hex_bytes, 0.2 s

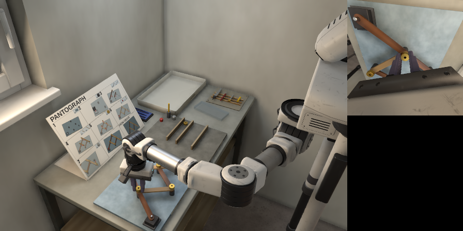R -125 864 733, -1 100 0, -98 -1 20, 20. Camera 928, 0 59 81, 100 -1 0

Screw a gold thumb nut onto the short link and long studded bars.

8008008007F57F9D32DFE
